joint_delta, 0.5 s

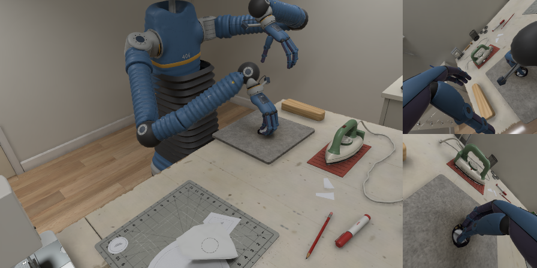R joints 62 30 -43 106 31 -103 55, 792 -167 29, -6 1 -100, 98 -21 -7, 22, tips 15 21 144, 23 58 142, 6 59 142, -10 60 137. L joints 102 29 -74 111 62 -98 75, 713 6 243, 0 0 -100, -100 0 0, 116, tips 15 25 139, 23 -108 142, 6 -109 142, -10 -109 137. Torso joints 220. Camera 1404 -1000 628, -67 54 -51, 67 73 -10

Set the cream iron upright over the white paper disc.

R540511518517538457495503t500498500i500504500m500504500r500504500 L502451483344476565412467t500482503i500520500m500521500r500521500 T499
